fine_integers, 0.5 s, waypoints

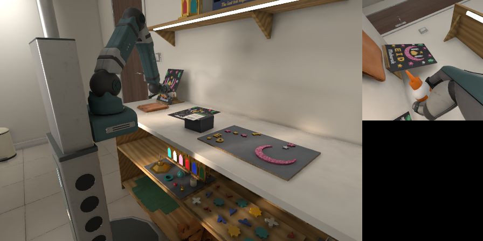R 583 263 116, 65 8 -75, 57 60 56, 7, tips 15 33 123, 22 55 125, 4 56 124. Base. Camera -206 -765 379, 61 72 -32, 76 -65 -2
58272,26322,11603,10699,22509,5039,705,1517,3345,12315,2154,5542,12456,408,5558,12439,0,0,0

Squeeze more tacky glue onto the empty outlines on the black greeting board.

62014,24309,12597,3865,20038,-286,11,1703,4428,12014,2067,4690,12166,420,5267,12313,-2,0,-5
